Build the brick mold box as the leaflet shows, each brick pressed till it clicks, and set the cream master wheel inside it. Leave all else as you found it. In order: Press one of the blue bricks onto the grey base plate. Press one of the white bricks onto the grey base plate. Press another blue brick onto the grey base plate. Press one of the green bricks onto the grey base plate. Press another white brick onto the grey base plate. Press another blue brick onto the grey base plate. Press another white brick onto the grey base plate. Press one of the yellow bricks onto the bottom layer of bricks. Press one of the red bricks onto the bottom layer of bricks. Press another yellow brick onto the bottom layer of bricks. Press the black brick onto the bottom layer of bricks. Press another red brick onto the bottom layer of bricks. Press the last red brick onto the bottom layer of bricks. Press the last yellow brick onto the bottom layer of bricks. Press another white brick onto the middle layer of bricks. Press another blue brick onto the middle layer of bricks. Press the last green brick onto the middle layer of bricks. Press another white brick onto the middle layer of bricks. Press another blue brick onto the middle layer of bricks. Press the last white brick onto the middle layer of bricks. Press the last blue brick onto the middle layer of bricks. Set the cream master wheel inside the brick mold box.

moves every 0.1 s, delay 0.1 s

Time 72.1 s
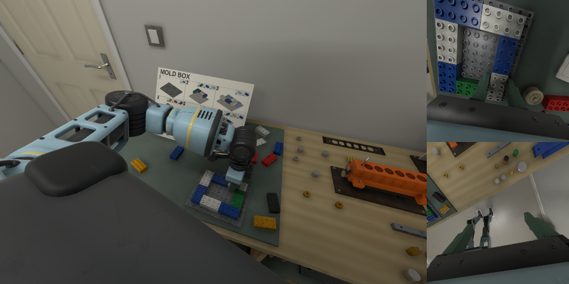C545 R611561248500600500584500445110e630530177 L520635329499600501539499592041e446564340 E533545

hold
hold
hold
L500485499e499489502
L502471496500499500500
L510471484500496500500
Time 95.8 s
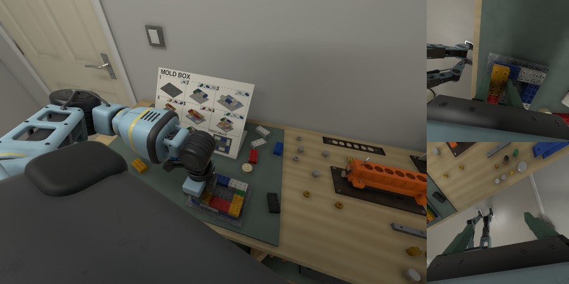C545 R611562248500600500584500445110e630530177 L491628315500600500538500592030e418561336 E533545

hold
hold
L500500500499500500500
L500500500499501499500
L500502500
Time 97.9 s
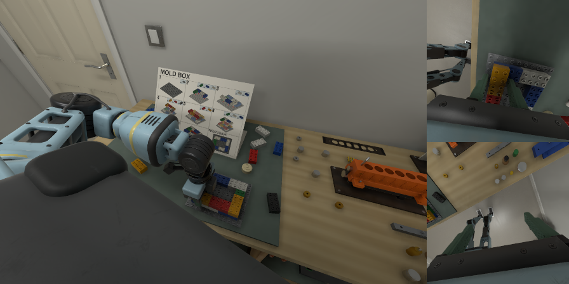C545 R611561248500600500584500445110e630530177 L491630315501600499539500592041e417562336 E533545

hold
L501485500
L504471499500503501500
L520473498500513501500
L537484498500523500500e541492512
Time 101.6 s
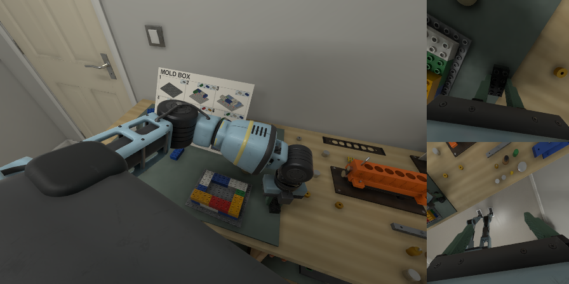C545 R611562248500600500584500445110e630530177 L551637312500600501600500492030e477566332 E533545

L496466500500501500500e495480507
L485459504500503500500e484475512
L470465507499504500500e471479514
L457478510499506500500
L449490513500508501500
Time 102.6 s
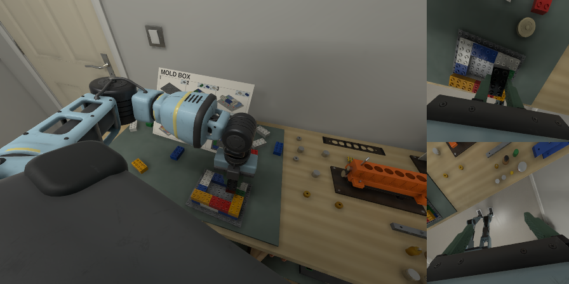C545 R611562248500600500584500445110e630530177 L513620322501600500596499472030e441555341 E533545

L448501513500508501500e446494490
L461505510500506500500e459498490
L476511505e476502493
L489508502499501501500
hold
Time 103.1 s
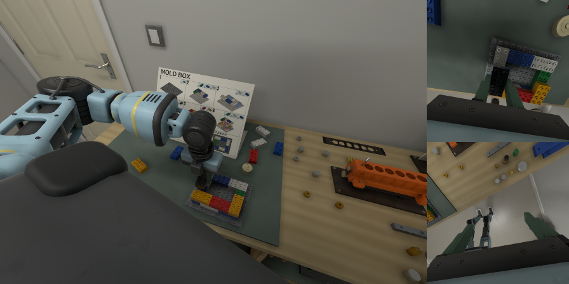C545 R611562248500600500584500445110e630530177 L492622327500600500592500462030e417553337 E533545

hold
hold
L501503502502500499500
L502506503503500499500
L501508502502500499500
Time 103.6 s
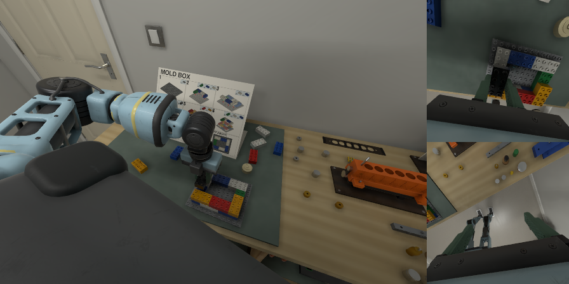C545 R611562248500600500584500445110e630530177 L492623328501600501592500461030e416553337 E533545

L500508501
L499511499
L499512499
L500508499
hold
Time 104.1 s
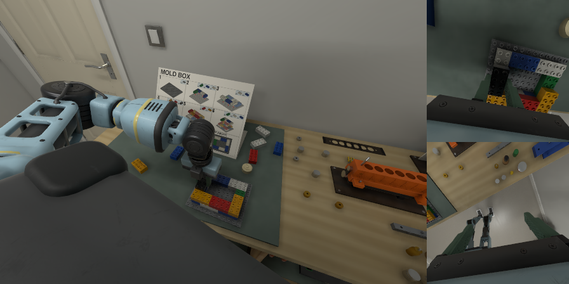C545 R611562248500600500584500445110e630530177 L492628328501600502592500461030e417556337 E533545

hold
hold
L500502500
L500504500
L499507500
L500510500
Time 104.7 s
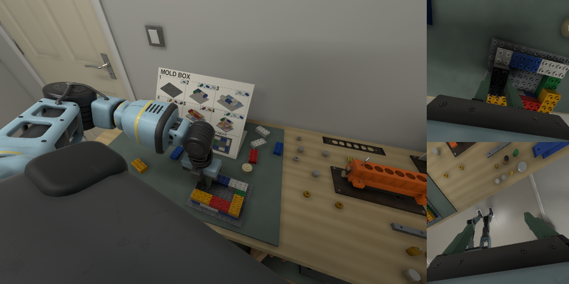C545 R611562248500600500584500445110e630530177 L492629328501600502592500461030e417556337 E533545

L500514500500500500500
L500517500
L500516500
L499516500
hold
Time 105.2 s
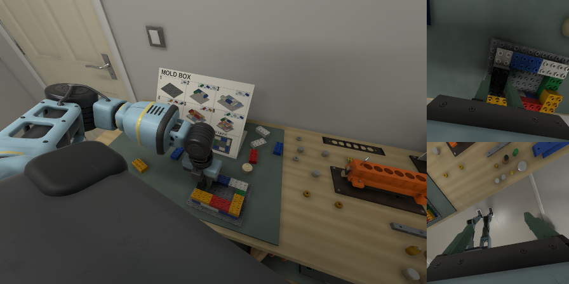C545 R611562248500600500584500445110e630530178 L493631329501600503592500461030e418557337 E533545

hold
L499509500
L499502500499500500511
L500501500
hold
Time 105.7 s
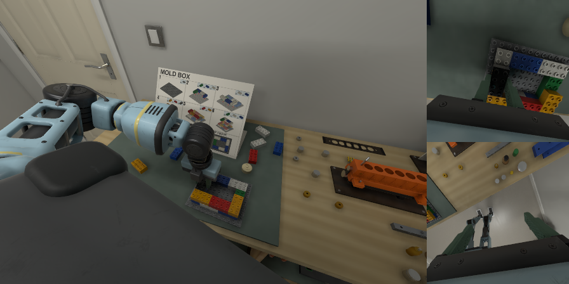C545 R611562248500600499584500445110e630530177 L492630328501600503592500461037e417557336 E533545

hold
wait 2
L500500500
hold
hold
L500485500
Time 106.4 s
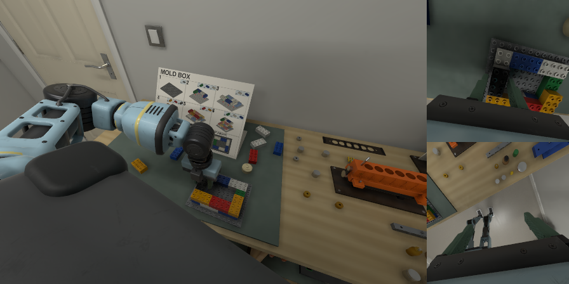C545 R611561248500600500584500445110e630530177 L492630328501600502592499461041e417557336 E533545

L503472502501500500500
L516472511505499499500
L531482519508497498500e527491509
L542491525510496497500e537495510
L546497528512496496503e541499508
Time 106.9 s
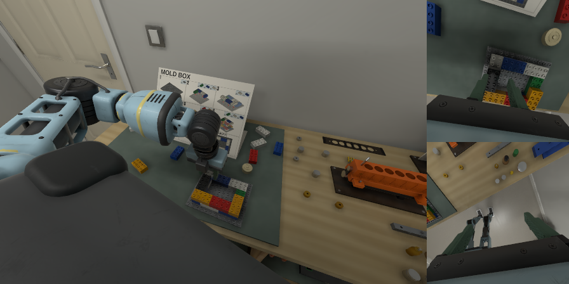C545 R611561248500600500584500445110e630530177 L497621331503600507593500462041e422553339 E533545

L547500529512496496500
L547500529512496496500
L547500529513496496500
L547500529513496496500
L546500528512497496500
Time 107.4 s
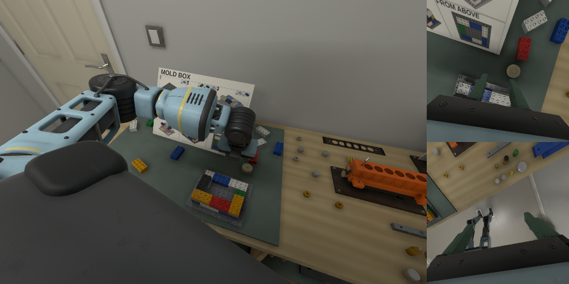C545 R611562248500600500584500445110e630530177 L524619347508595530595501470044e444554341 E533545

L542503526511497496500
L529510518508498497500
L514515509505499499500e515506497
L504512504
hold
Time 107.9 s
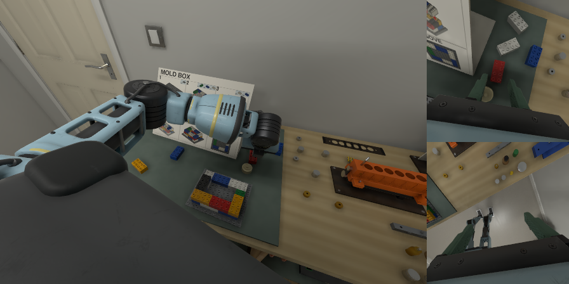C545 R611562248500600500584500445110e630530177 L542623358511589545597501475044e460557339 E533545

L500501500500500499500
L500500500
L500502501
L501512506
L501523511
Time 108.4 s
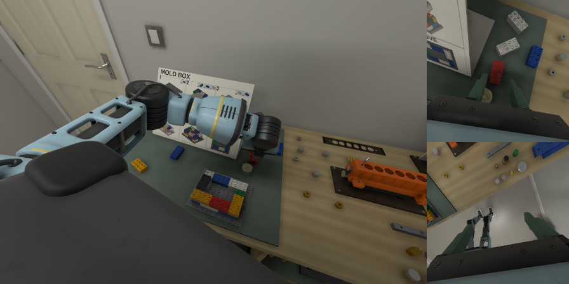C545 R611562248500600500584500445110e630530177 L542624358512588546597500475044e460557339 E533545

L501525513
L503521512
L503516508
L501510505
L500505502
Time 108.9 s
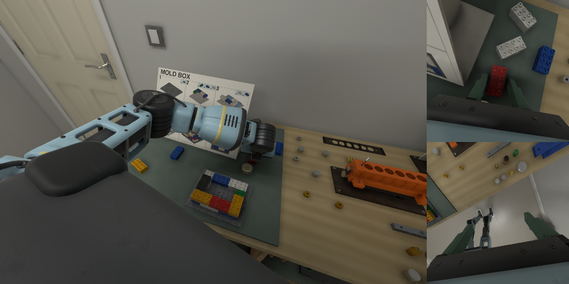C545 R611562248500600500584500445110e630530177 L543635364511588545597500475044e463563337 E533545

hold
hold
L500500500500500500460
L500500500500500500460
L500500500500500500460
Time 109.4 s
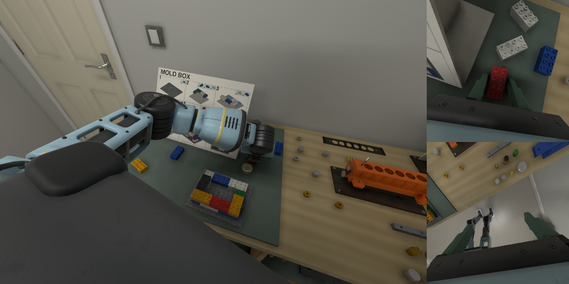C545 R611562248500600500584500445110e630530177 L543636364512588546597500475037e463564337 E533545

L500500500500500500469
hold
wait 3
L500486498
L498472494
L494467482500501500500
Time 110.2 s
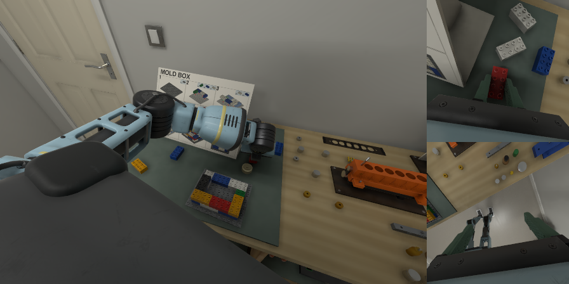C545 R611562248500600500584500445110e630530177 L543632363512588546597500475030e463563337 E533545

L488473469500503500500e485484505
L483482461500504500500e483488505
L480490456499505500500e483493504
L479496453499505501500
L479493454500505500500
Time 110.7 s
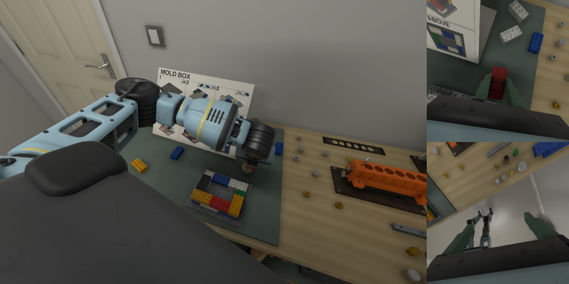C545 R611562248500600499584500445110e630530177 L535621345515588544595499469030e455556340 E533545

L479494454500505500500
L480497457499505501500
L486503469
L492508482500502500500
L497508492500501500500
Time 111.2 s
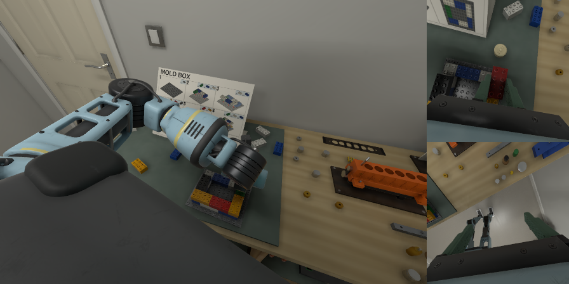C545 R611561248500600500584500445110e630530177 L526620325518588543592500462030e451557341 E533545

hold
hold
hold
L501506500
L501512500
L500515499
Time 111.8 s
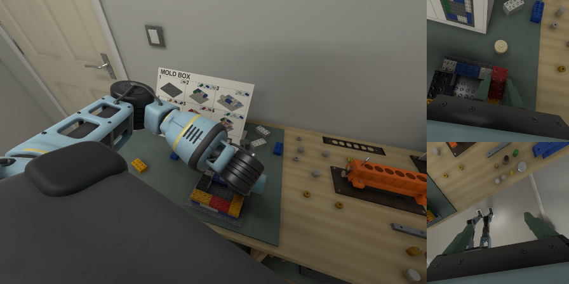C545 R611561248500600500584500445110e630530177 L525622324519588543592500461030e451558340 E533545

L500514499
L500509499500500499500
hold
hold
hold
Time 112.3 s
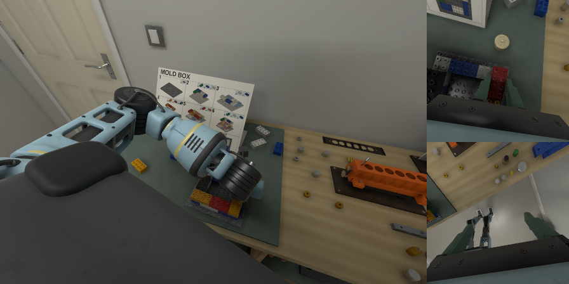C545 R611561248500600500584500445110e630530177 L525628323519588543592499461030e451562340 E533545

hold
L499501500
L499502500
L500503500
L500503501
hold
L500501500
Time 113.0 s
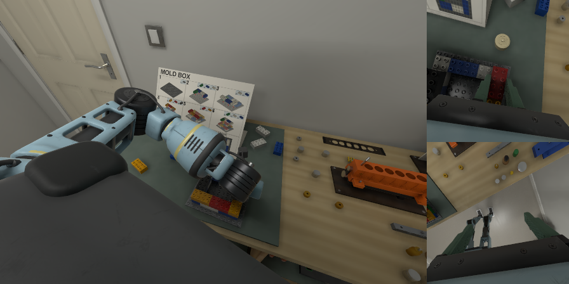C545 R611561248500600500584500445110e630530177 L525628323519588543592499461030e451562340 E533545

L500501499
hold
L500501500
L500505501
L501508501
L501513502
L501516503
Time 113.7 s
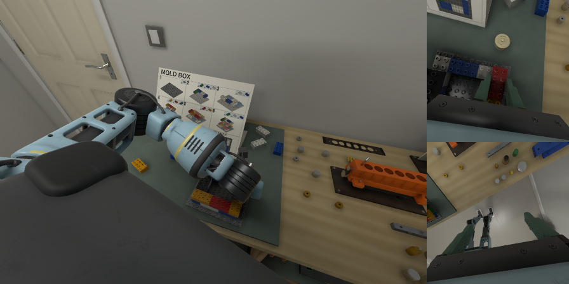C545 R611562248500600500584500445110e630530178 L526629324519588544592499461030e451562340 E533545

L501514503
L501514503
L501514503499500501500
hold
L501513503
L500507501
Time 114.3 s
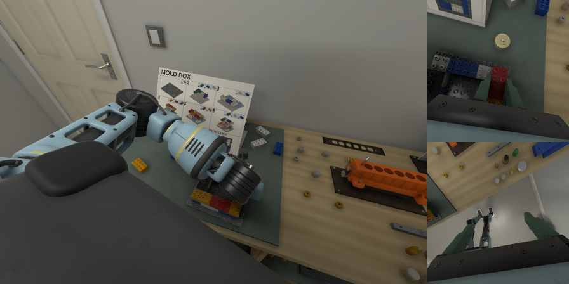C545 R611562248500600500584500445110e630530178 L526630324519587545592499461030e452563340 E533545

L500501500499500501511
L500500500
hold
L500499500499500500500
hold
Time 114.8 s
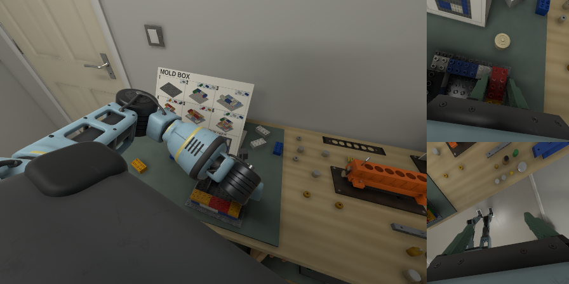C545 R611561248500600500584500445110e630530177 L525629323519588544592500461041e451563339 E533545

hold
hold
L499485499e499488502
L494471500499497500500
L479473504498486499500
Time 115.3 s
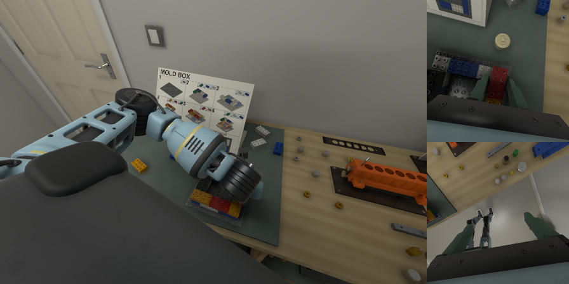C545 R611561248500600500584500445110e630530177 L525627323519588543592500461041e451561340 E533545

L461486507496475498500
L450495510495468498500
L446500511494465498500
L445503510494464498500
L445503509494464498500
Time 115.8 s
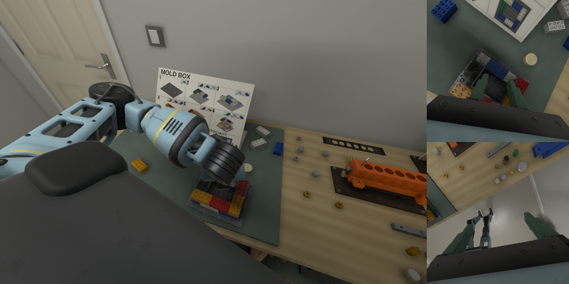C545 R611562248500600500584500445110e630530177 L505620328502591541600495505041e436559340 E533545

L446503508494465498500
L446502509494465498503e452493487
L446503509494464498500e451491483
L446503508495464498500e451491479
L447502508496464497500
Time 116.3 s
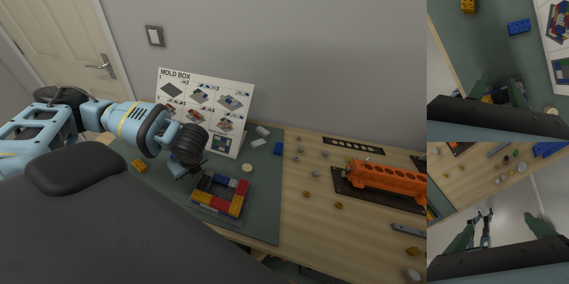C545 R611562248500600500584500445110e630530177 L476621333483595526575495566044e410557334 E533545

L448502508496464496500
L448502509498464495500
L449503509499465495500
L449503509500465494500
L450502510502465494500
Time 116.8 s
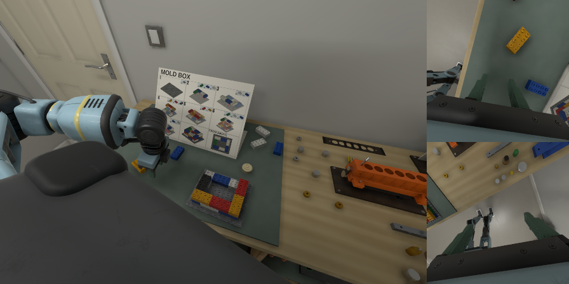C545 R611562248500600500584500445110e630530177 L448622338480598507517497598044e385551318 E533545

L450502510502464494500
L450502510502464494500
L450502511502465494500e479489464
L450502511502465494500
L451502511502465494500
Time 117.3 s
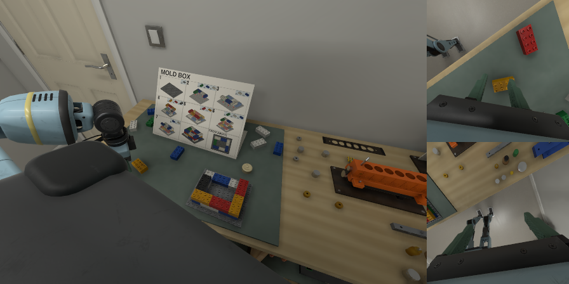C545 R611562248500600500584500445110e630530177 L424623343489599500458495591044e370543298 E533545

L451502511502465495500
L459502509502471496500
L469501507501478496500e495499486
L483500504501488498500e497502492
L494500502
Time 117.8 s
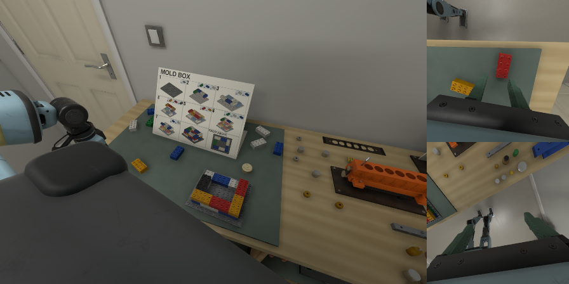C545 R611561248500600500584500445110e630530177 L398624349500600500413500548044e365539285 E533545

hold
L500500500500500500500
L501500500
L500502500
L500513498
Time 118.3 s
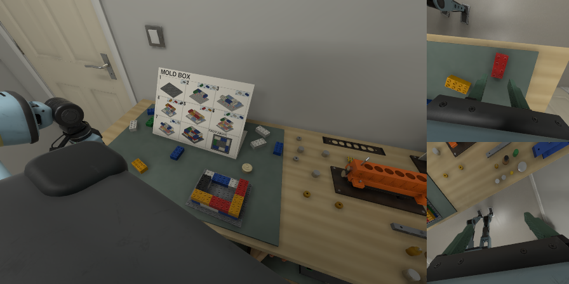C545 R611562248500600500584500445110e630530177 L396624349500600501411500545044e364540285 E533545

L499524497499500500500
L499526498
L500522499
L500516499
L500510499
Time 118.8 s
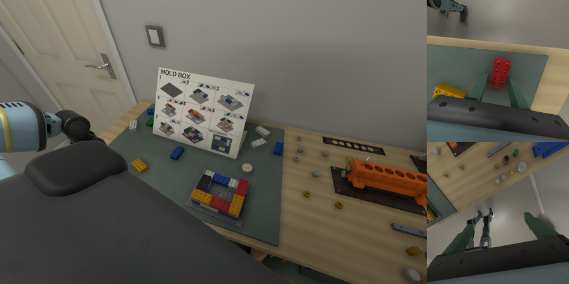C545 R611562248500600500584500445110e630530177 L396635348500600500411501545044e366541288 E533545

L500504500
hold
hold
L500500500500500500460
L500500500500500500460
L500500500500500500460
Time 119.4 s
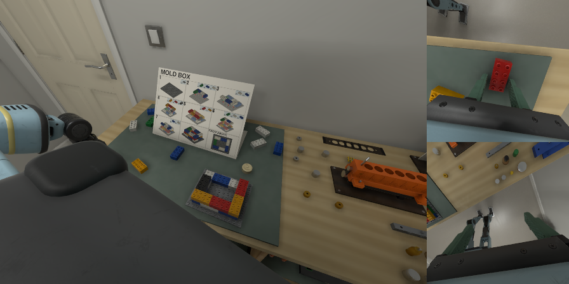C545 R611562248500600500584500445110e630530177 L396637348500600500411500545037e366541290 E533545

L500500500500500500469
hold
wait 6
L501484500
L504468500500501500500
L516462498500507500500e496498489
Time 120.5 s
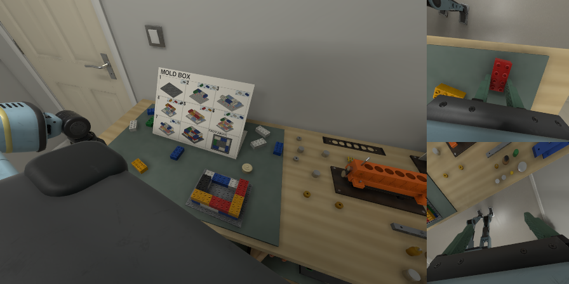C545 R611562248500600499584500445110e630530177 L396632348500600500411500545030e366541288 E533545

L531467496500513500500
L544480496500518500500
L553493495500521500500
L556499494500522500500
L555500494500522500500
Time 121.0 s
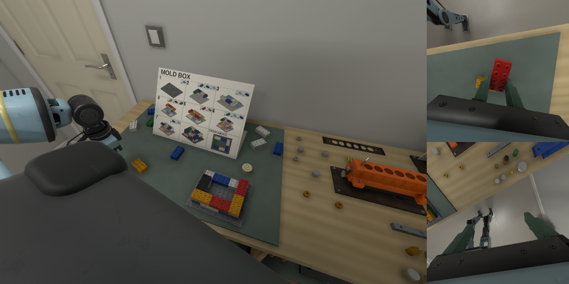C545 R611562248500600499584500445110e630530177 L417621346500600500428500569030e366541291 E533545

L555500494500522500500
L556499494500522500500
L556499494500523500500
L556500494500523500500
L555500495500522500500
